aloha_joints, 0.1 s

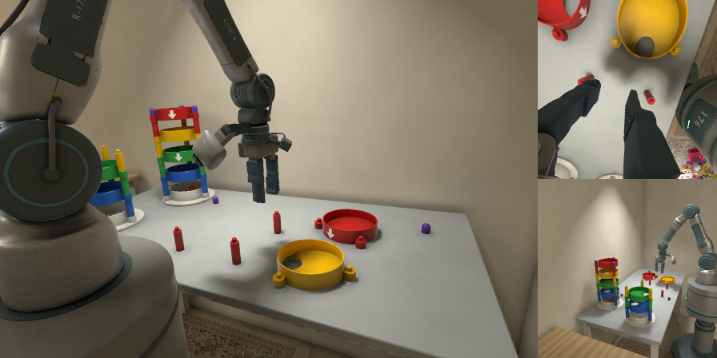R joints 17 19 128 -1 33 -96, 424 -133 153, 0 1 -100, -98 18 0, 42. Torso joints 94. Base. Camera -181 -462 397, 86 43 -28, 43 -90 -6
[0.298, 0.328, 2.226, -0.011, 0.580, -1.680, 0.47, 0.094, 0.000, 0.000, 0.000]

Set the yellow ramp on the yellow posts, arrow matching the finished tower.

[0.426, 0.425, 2.148, -0.024, 0.549, -1.845, 0.47, 0.094, 0.000, 0.000, 0.000]
